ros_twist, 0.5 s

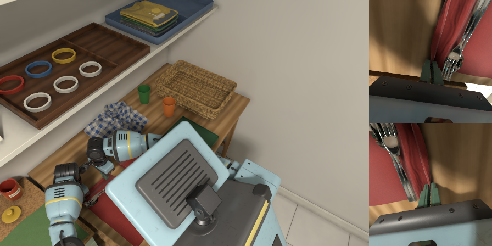R 652 -45 814, -4 1 -100, 100 -1 -4, 5. L 655 94 815, -3 0 -100, -100 1 3, 5. Base. Camera 74 288 1867, 33 -59 -74, -83 -56 7

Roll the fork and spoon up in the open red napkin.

right_twist: {linear: {x: -0.016, y: 0.001, z: 0.063}, angular: {x: -0.02, y: -0.19, z: 0.00}}
right_gripper: {position: 0.007}
left_twist: {linear: {x: -0.016, y: 0.001, z: 0.064}, angular: {x: -0.01, y: -0.18, z: 0.00}}
left_gripper: {position: 0.000}
cmd_vel: {linear: {x: 0.000, y: 0.000}, angular: {z: 0.000}}
